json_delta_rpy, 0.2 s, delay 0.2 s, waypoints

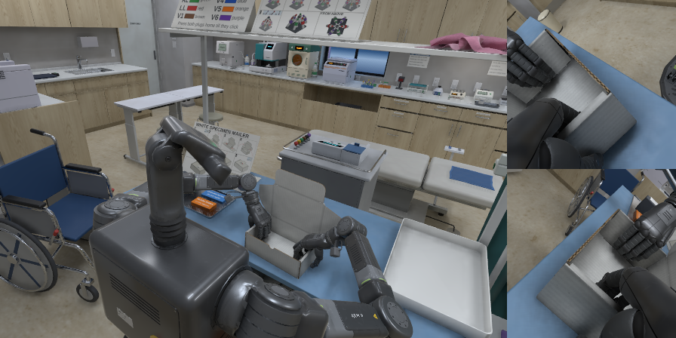R 496 -118 24, 0 7 -100, -8 99 7, 43, tips 15 27 124, 21 87 125, 4 84 125, -12 80 122, -28 70 110. L 507 115 18, 0 8 -100, 24 97 8, 3, tips 16 -43 123, 22 -62 125, 4 -60 124, -12 -57 121, -27 -61 109. Base. Camera -287 -373 788, 75 48 -45, 56 -83 4

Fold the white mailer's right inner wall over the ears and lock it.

{"right": {"position": {"x": 0.2, "y": -3.1, "z": 0.0}, "rotation": {"roll": 5.3, "pitch": 0.7, "yaw": 0.0}, "grip": 0.41, "thumb": {"thumb_x": 0.1, "thumb_y": 3.2, "thumb_z": 0.0}, "index": {"index_x": 0.0, "index_y": -1.1, "index_z": -0.1}, "middle": {"middle_x": 0.0, "middle_y": 0.5, "middle_z": 0.0}, "ring": {"ring_x": 0.0, "ring_y": -0.1, "ring_z": 0.0}, "little": {"little_x": 0.0, "little_y": -1.0, "little_z": -1.0}}, "left": {"position": {"x": -0.4, "y": 0.0, "z": -0.6}, "rotation": {"roll": 0.6, "pitch": -0.1, "yaw": 0.0}, "grip": 0.00, "thumb": {"thumb_x": 1.0, "thumb_y": -31.6, "thumb_z": -18.4}, "index": {"index_x": -1.0, "index_y": 17.0, "index_z": -7.0}, "middle": {"middle_x": 0.2, "middle_y": 9.5, "middle_z": -3.9}, "ring": {"ring_x": 0.3, "ring_y": 2.6, "ring_z": -1.3}, "little": {"little_x": 0.1, "little_y": -0.1, "little_z": 0.0}}, "base": {"forward": 0.1, "left": -0.6, "turn_left": 0.0}}
